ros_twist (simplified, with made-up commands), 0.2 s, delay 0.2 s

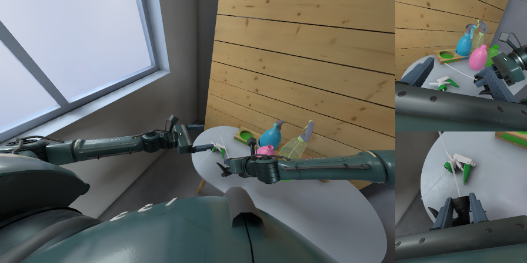R 439 -39 73, 50 42 -76, 48 -86 -16, 31. L 460 84 178, 53 -82 -20, -84 -55 1, 101. Base. Camera 107 21 581, 67 18 -72, 26 -97 0

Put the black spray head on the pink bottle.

right_twist: {linear: {x: 0.026, y: -0.038, z: 0.128}, angular: {x: 0.78, y: 0.38, z: -1.16}}
right_gripper: {position: 0.001}
left_twist: {linear: {x: 0.000, y: 0.000, z: 0.000}, angular: {x: 0.00, y: 0.00, z: 0.00}}
left_gripper: {position: 0.101}
cmd_vel: {linear: {x: 0.000, y: 0.000}, angular: {z: 0.00}}
